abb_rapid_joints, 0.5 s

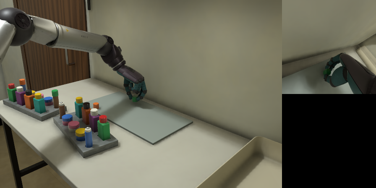R joints -27 59 -28 52 -14 61 79, 736 79 40, 0 -1 -100, 52 -85 1, 15, tips 15 32 124, 24 62 125, 6 63 125, -10 41 58, -21 40 52. Torso joints 633. Base. Camera 32 -572 430, 70 61 -37, 66 -75 1
MoveAbsJ [-27.5,58.7,-27.7,52.0,-13.8,61.2,78.7], vmax, fine, tool0;
g_MoveTo 15.1;
Set_thumb [15.4,32.2,124.1];
Set_index [24.1,61.9,125.2];
Set_middle [6.4,62.8,125.3];
Set_ring [-9.6,40.6,58.0];
Set_little [-21.4,40.2,52.4];
Set_torso [632.6];
Set_base [0.0,0.0,0.0];

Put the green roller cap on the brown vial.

MoveAbsJ [-42.3,43.9,-34.7,68.1,-21.7,63.2,84.9], vmax, fine, tool0;
g_MoveTo 0.1;
Set_thumb [16.4,44.9,120.3];
Set_index [22.7,55.6,123.3];
Set_middle [6.2,56.8,123.1];
Set_ring [-10.5,41.8,55.8];
Set_little [-21.3,40.9,51.5];
Set_base [-0.1,0.2,0.0];
